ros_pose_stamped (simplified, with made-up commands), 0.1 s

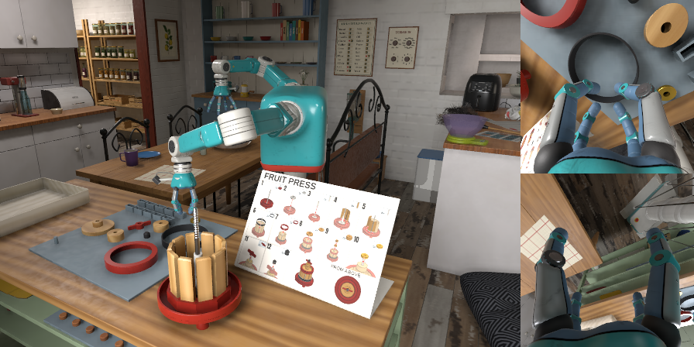R 393 -280 319, 0 0 -100, 0 100 0, 126, tips 0 -73 123, 72 0 123, 0 72 123, -72 0 123. L 329 472 108, -7 19 -98, 91 -39 -14, 32, tips 0 23 123, 23 0 123, 0 -23 123, -23 0 123. Base. Camera -121 1615 632, 16 -94 -31, -99 -17 0
right_pose: {position: {x: 0.3933, y: -0.2804, z: 0.3187}, orientation: {x: 0.000, y: -1.000, z: 0.000, w: 0.000}}
right_gripper: {position: 0.1261}
right_thumb: {thumb_x: 0.0000, thumb_y: -0.0726, thumb_z: 0.1232}
right_index: {index_x: 0.0724, index_y: 0.0000, index_z: 0.1233}
right_middle: {middle_x: 0.0000, middle_y: 0.0724, middle_z: 0.1233}
right_ring: {ring_x: -0.0724, ring_y: 0.0000, ring_z: 0.1233}
left_pose: {position: {x: 0.3293, y: 0.4717, z: 0.1079}, orientation: {x: -0.832, y: -0.545, z: -0.024, w: 0.100}}
left_gripper: {position: 0.0323}
left_thumb: {thumb_x: 0.0000, thumb_y: 0.0227, thumb_z: 0.1234}
left_index: {index_x: 0.0225, index_y: 0.0000, index_z: 0.1229}
left_middle: {middle_x: 0.0000, middle_y: -0.0229, middle_z: 0.1232}
left_ring: {ring_x: -0.0228, ring_y: 0.0000, ring_z: 0.1234}
base: {forward: 0.0000, left: 0.0000, turn_left: 0.000}

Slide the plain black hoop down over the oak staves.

right_pose: {position: {x: 0.3935, y: -0.2804, z: 0.3185}, orientation: {x: 0.000, y: -1.000, z: 0.000, w: 0.000}}
left_pose: {position: {x: 0.3437, y: 0.4346, z: 0.0814}, orientation: {x: -0.837, y: -0.535, z: -0.027, w: 0.114}}
left_gripper: {position: 0.0321}
left_index: {index_x: 0.0226, index_y: 0.0000, index_z: 0.1229}
left_middle: {middle_x: 0.0000, middle_y: -0.0228, middle_z: 0.1233}
left_ring: {ring_x: -0.0227, ring_y: 0.0000, ring_z: 0.1234}
